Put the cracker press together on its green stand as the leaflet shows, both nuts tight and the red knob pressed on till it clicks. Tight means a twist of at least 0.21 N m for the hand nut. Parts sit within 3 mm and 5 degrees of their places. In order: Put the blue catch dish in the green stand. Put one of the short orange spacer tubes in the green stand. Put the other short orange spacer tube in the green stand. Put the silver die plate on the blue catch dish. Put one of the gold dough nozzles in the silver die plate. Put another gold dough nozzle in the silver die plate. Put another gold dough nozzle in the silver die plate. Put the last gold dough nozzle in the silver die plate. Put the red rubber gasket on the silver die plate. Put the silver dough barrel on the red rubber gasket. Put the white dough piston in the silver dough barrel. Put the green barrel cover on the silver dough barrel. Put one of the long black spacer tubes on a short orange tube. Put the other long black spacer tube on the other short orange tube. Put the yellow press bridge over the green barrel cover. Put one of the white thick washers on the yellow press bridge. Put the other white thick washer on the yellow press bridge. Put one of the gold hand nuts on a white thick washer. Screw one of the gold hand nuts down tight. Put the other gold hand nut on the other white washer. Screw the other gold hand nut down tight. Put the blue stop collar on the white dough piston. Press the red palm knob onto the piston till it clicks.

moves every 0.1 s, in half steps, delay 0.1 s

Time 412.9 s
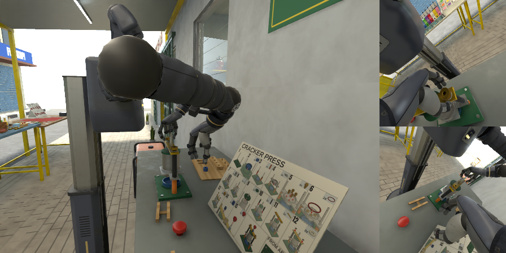C510 R508551408500600500443500582043t514518624i524576626m506576625r490540566l479539560e478489329 L472555498500600501588500548037t515479624i524426625m506427625r490460565l479461559e475480577

L498500500498402500500i500504500
L498500500500440500500t499497500i500504500m500505500
L498500500500480500500t499496500i500504500m500505500
Li500504500m500499500
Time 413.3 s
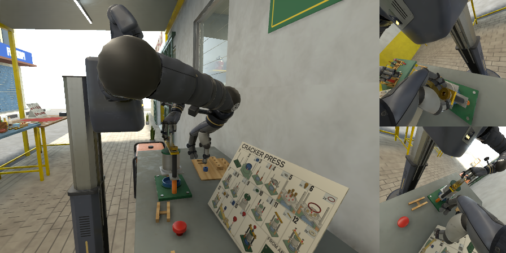C510 R508550408500600500443500582043t514518624i524576626m506576625r490540566l479539560e478489329 L471555498500600500539500592029t515475624i523431625m506432625r490460566l479461560e458480588

L502502498500508500500t500501500i500504500m500499500
L502502500500546498500i500502500e543500476
L500500500500586498500t500492498i500502499m500505499r500500499l500500499
L502500498500604500500t501485497i499506498m500508498r500500497l500500498e593502437
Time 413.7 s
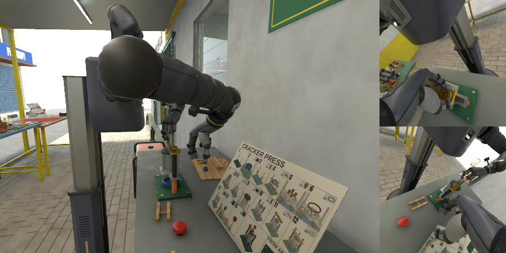C510 R508550408500600500443500582043t514518624i524576626m506576625r490540566l479539560e478489329 L471555498500600500551500586028t515476625i524433626m506432625r490460566l479461560e461480586

L504500496500608502500t501481495i499508498m499510497l501500497
L502500496502608502500r500500497e589498418
L500500496502608500500i499508498r500500497l501499497e581492412
L500500496500608500500t498484496m500509497r500500497
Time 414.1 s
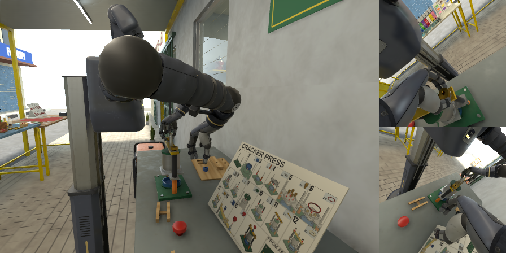C510 R508551408500600500443500582043t514518624i524576626m506576625r490540566l479539560e478489329 L472555498500600500597500523023t518472624i524434625m506433625r490460563l479461557e481480571

L498500496500606500500t497484496r500500497l500500498e559492409
L498500496500606498500r500500497l500500498
L498500496500608498500e541488412
L496500496500608500500
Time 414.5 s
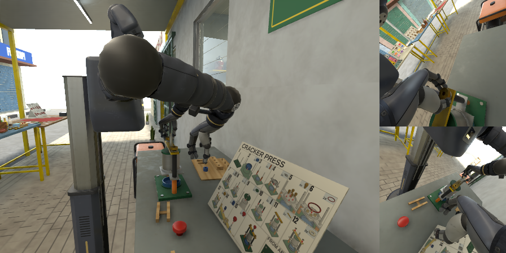C510 R508551408500600500443500582043t514518624i524576626m506576625r490540566l479539560e478488329 L472555498500600500583500445023t517472624i524434625m506433625r490460560l479461554e494479553

L496500496502600500500t496485495r500499498l500499498e525488428
L496500496500562498500
L496500496500522498500
Lr499499499l500499499
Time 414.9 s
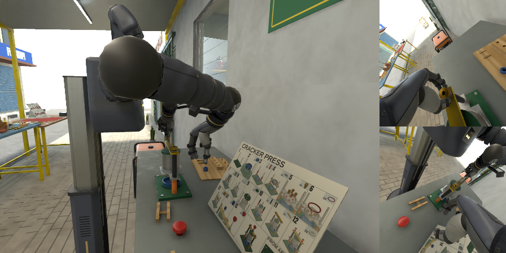C510 R508551408500600500443500582043t514518624i524576626m506576625r490540566l479539560e478489329 L472555497500600500530500405023t517472624i524434625m506433626r491459557l479460552e499477539

hold
L496500498t497489497i499507498m500508497
Lt499496499i500502499m500503499r501500500
L496498498t500501500i500499500m500499500l500501500
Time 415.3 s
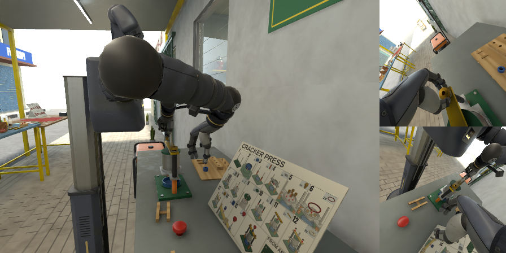C510 R508551408500600500443500582043t514518624i524576626m506576625r490540566l479539560e478489329 L472555497500600501528501404023t517472624i524434625m506433626r490459556l478459551e499477538

Lt500502500i500498500m500498500
L498498498498492500500t500503500i500497500m500497500
L500500500500454500500t500504500i500496500m500496500
L500500502500412500500t499508500i499493500m500493499r499500503l500500502e480508554
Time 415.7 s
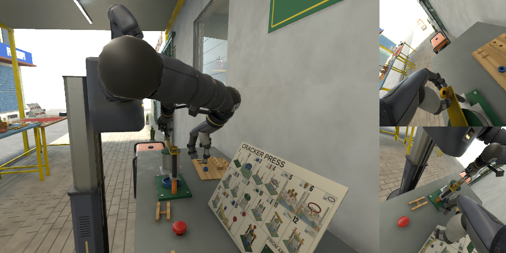C510 R508551408500600500443500582043t514518624i524576626m506576625r490540566l479539560e478489329 L471555497500600500530500405029t517474624i525430626m506430626r491459557l478460551e499477539

L502500504500394500500i499493499m500495499r499501504l501501505
L502500504500392498500i499496500r499499505l501501504
L500502504500394500500t499502500i500499500r500501506l501502503e458508582
L498500502498394500500l500500504
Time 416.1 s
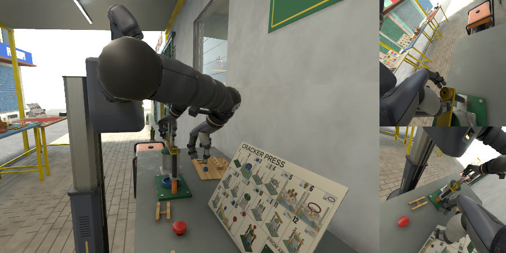C510 R508551408500600500443500582043t514518624i524576626m506576625r490540566l479539560e478489329 L472555497500600501587500450043t516481624i524423625m506424625r490459560l479461555e493479554

L498500502498394500500i500501500e435504588
L498500502500394500500t499496500i500504500m500504500r500500502l500499503
L500498502500394500500i500505500e417502584
L500498502498394500500t500496500i500505500m500504500
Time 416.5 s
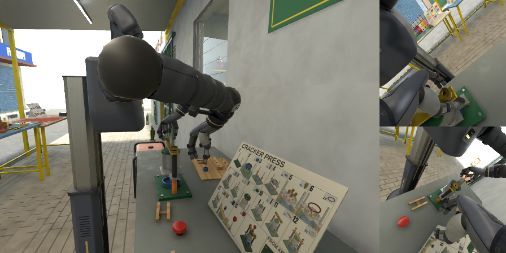C510 R508551408500600500443500582043t514518624i524576626m506576625r490540566l479539560e478489329 L471555498500600501596500529042t515481624i524424625m506424625r490460565l479461559e480480572

L498500502500394498500t500496500i500505500m500504500e404496571
L496500502500400500500i500505500m500504500
L498500500498438500500t500497500i500505500m500504500
Lt500497500i500505500m500504500
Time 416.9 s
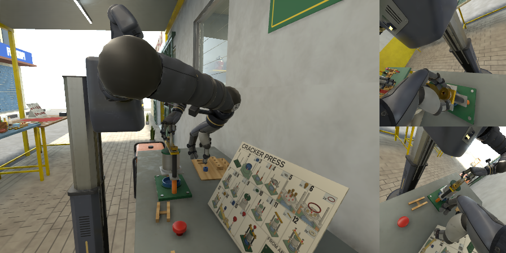C510 R508551408500600500443500582043t514518624i524576626m506576625r490540566l479539560e478489329 L471555498500600501546500589031t515476624i524431625m506430625r490460566l479461559e460480587

L502502498t500496500i500505500m500504500
L502502498500508500500t500501500i500501500m500499500e511496491
L502502500500546500500t500494499i499503499m500502499r500500499l500500499e543498476
L502502500500586500500t500487497i499505498m500504498r500500497l500500497
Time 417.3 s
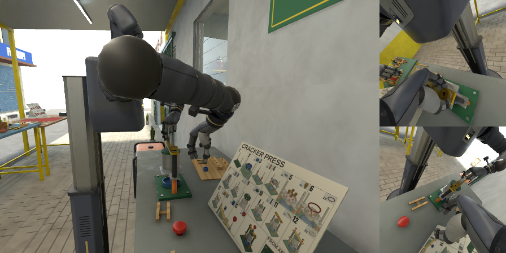C510 R508551408500600500443500582043t514518624i524576626m506576625r490540566l479539560e478489329 L471555498500600500540500592026t516475625i524435626m506433625r490460566l479461559e458480588

L502500498500604500500t501483495i499509497m500508497l501500497e595502433
L502500498500608500500r500500497
L500500496502608500500t500484496i499509498m500508498r500500497l501499498e589496418
L500498496502608500500t499485496i498510498l500500498
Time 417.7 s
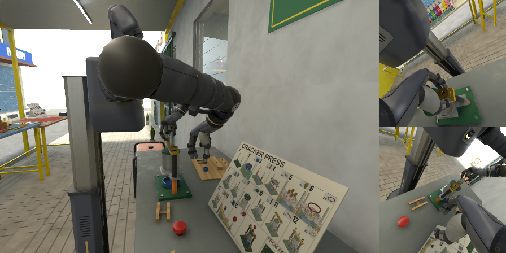C510 R508551408500600500443500582043t514518624i524576626m506576625r490540566l479539560e478489329 L472555498500600500591500542024t517472624i524434625m506433625r490460563l479461557e476481576

L500498498500608500500r500500497l500500498e570492408
L500500496500608500500r500500497l500500498
L498500496500608498500e549490408
L498500496500608498500t498485496r500499498l500499498
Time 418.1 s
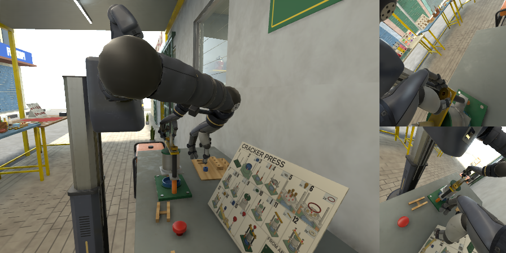C510 R508551408500600500443500582043t514518624i524576626m506576625r490540566l479539560e478489329 L472555498500600500593500463024t517473624i524435626m506434625r490460560l479460554e491480557

L498500496502608500500e534488417
L498500496500600500500
L498500496500562498500t497485496r499499498l500499499
L498500496500522498500
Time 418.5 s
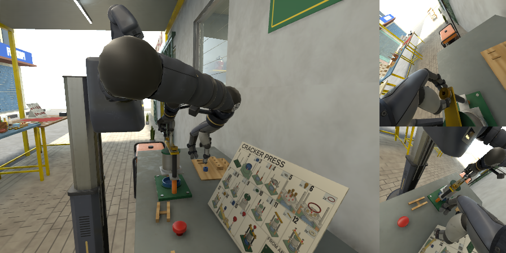C510 R508551408500600500443500582043t514518624i524576626m506576625r490540566l479539560e478489329 L472555498499600500538500408023t517472624i524434626m506433625r491459558l479459552e499477541

hold
Lr500498499
Lt498489497i499508498m500506498r500499500
L498498498t500496499i500503499m500502499
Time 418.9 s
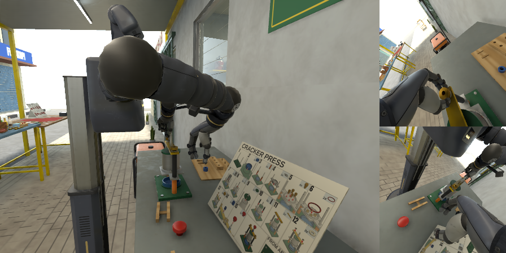C510 R508551408500600500443500582043t514518624i524576626m506576625r490540566l479539560e478489329 L472555497500600500529501404024t516472624i524434626m506433625r490457556l478458551e499477539

Lt500501500i500499500m500499500r500501500
L498498498t500502500i499498500m500498500
L498498498500492500500t500503500i499497500m500497500
L498498500500454500500t500505500i499496500m500496500
L500500500500414498500t500508500i499491499m500493500r500501504l501502502e482506555
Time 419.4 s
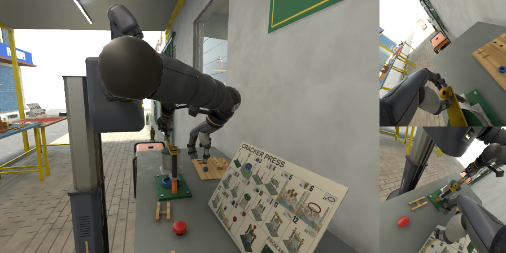C510 R508551408500600500443500582043t514518624i524576626m506576625r490540566l479539560e478489329 L471555497500600500531500405029t516474624i524430626m506430625r490458556l478458551e499477539

L502500502500396500500t499506500i500493499m500495500l501502503
L502500504498394500500t499504500i500496499r500501507l500502506e464508583
L500502504498394500500
L500502504500394500500i500501500r500500504l500501503e445506589
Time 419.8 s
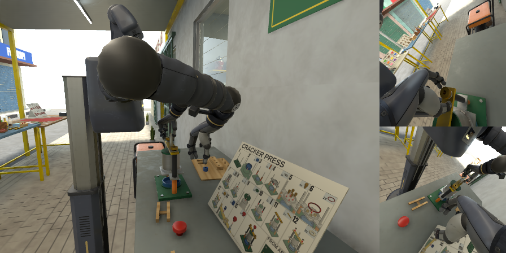C510 R508551408500600500443500582043t514518624i524576626m506576625r490540566l479539560e478489329 L472555497500600500586500450043t515481624i524423625m506424626r490460561l479461555e493479554

L500500502500394500500r500500502l501500502
L498498500500394500500t500495500i500504500m500505500r500500502l501500502e427502587
L498498502498394500500i500505500r500500502
L498500504498394500500m500505500l500500501e410496575
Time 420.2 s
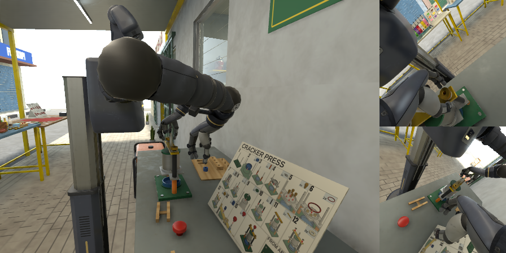C510 R508551408500600500443500582043t514518624i524576626m506576625r490540566l479539560e478489329 L472555497500600501598500519043t515482624i524424625m506424626r490460564l479461558e480480572

L498500504500394500500t500497500i500504500m500506500
L498500502500402500500t500497500i500504500m500505500
L498500498498438500500t500497500i500504500m500506500
L500500498t500497500i500504500m500501499
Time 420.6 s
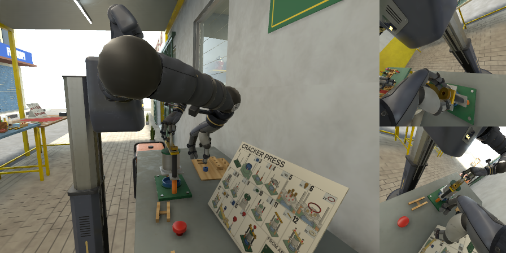C510 R508551408500600500443500582043t514518624i524576626m506576625r490540566l479539560e478489329 L471555498499600500546500589030t515476624i524430625m506431626r490460566l479461560e460480587

Lt500501500i500504500m500500499
L502502500502508500500i500504500
L500502500502546500500t499500500i500499500m500501500e545498476
L500500500500586500500t500493499i499502499m500504499r500500499l500500499
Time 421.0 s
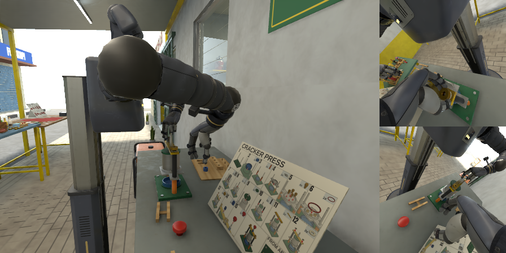C510 R508551408500600500443500582043t514518624i524576626m506576625r490540566l479539560e478489329 L471555498500600500540500592028t515476624i524434625m507432625r490460566l479461560e458480588

L502500498500604500500t501488498i499504499m500506499r500500497l501500497e593500437
L502500498500608500500t501485496i499507498m499507497
L502500496500608500500t500484496i499508498m499507497r500500497e587496418
L500500496500608500500i499509498m500508497r500500497l501500497
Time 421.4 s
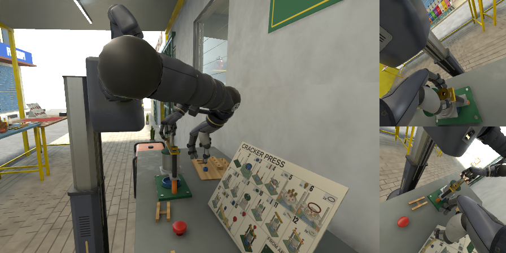C510 R508551408500600500443500582043t514518624i524576626m506576625r490540566l479539560e478489329 L471555498500600500591500542025t517474624i524434625m506433625r490460564l479461557e476481576

L500500496502608500500t498485496m500507498e571492411
L500500496502608500500r500500497
L498500496500608500500r500500497l500500498e551490413
L498500496500608500500
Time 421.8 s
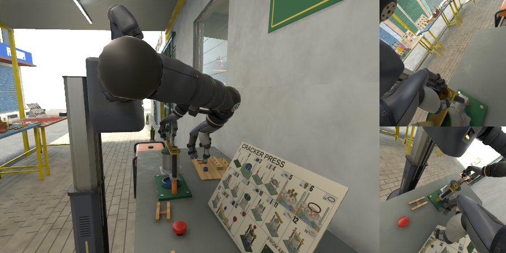C510 R508551408500600500443500582043t514518624i524576626m506576625r490540566l479539560e478489329 L472555498500600500593500462024t517473624i524434625m506434625r490460561l480461555e491480557

L498500498500608498500e532486419
L498500496500600498500t498486496r500499498l500499499
L498500496500562498500
hold
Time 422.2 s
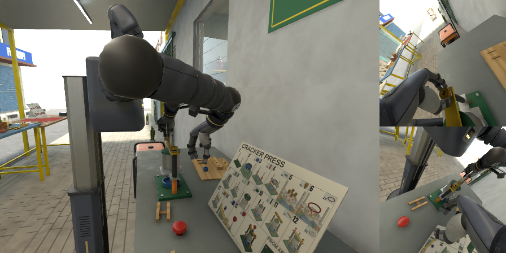C510 R508551408500600500443500582043t514518624i524576626m506576625r490540566l479539560e478489329 L471555497500600500538500407024t517472624i524433626m506434625r491460558l479461553e499477541

L500500498500502500500t497487496i498511497r499499499l500499499
L500500498500500500500
hold
L498500498t499490498i499508498m500506498r500499499
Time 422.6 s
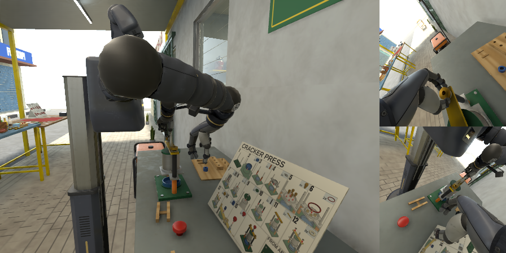C510 R508551408500600500443500582043t514518624i524576626m506576625r490540566l479539560e478489329 L472555497499600500528500404024t515472624i524433626m506434625r490459557l479459552e499477539

Lt500497499i500503499m500502499r501500500
L498498498t500501500i500499500m500499500
Lt500502500i500498500m500498500r500501500
L500498498500492498500t500503500i499497500m500497500
L500500500500454498500t500504500i500496500m500496500
